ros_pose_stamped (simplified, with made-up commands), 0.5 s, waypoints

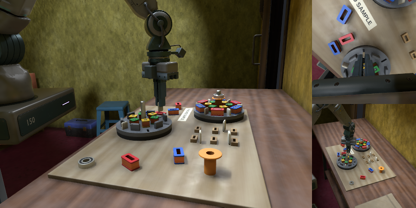R 523 44 880, -1 0 -100, 74 -67 0, 4. Camera 578 -614 1042, -10 96 -25, 99 9 -5
pose: {position: {x: 0.5226, y: 0.0442, z: 0.8801}, orientation: {x: -0.915, y: -0.403, z: 0.005, w: 0.001}}
gripper: {position: 0.0036}

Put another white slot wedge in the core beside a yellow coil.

pose: {position: {x: 0.5216, y: 0.0438, z: 0.8674}, orientation: {x: -0.916, y: -0.402, z: 0.002, w: 0.002}}
gripper: {position: 0.0000}
